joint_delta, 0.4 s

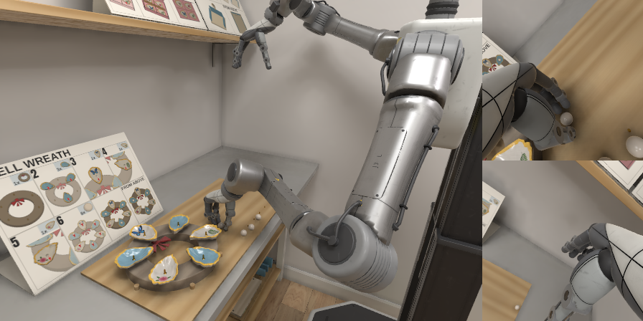R joints 103 42 -64 101 -106 95 -101, 563 16 1311, 0 0 -100, 100 0 0, 104, tips 9 -10 133, 25 112 135, 7 113 135, -11 113 131. L joints 3 43 -34 118 17 -60 33, 512 277 845, 0 0 -100, -96 27 0, 29, tips 15 -28 134, 25 -74 135, 7 -73 135, -11 -43 71. Torso joints 845. Base. Camera 101 905 1336, 45 -82 -35, -87 -49 3

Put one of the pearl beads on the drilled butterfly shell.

L500500500500500500500488t501493500i500506500m500506500r500500500 B500500500
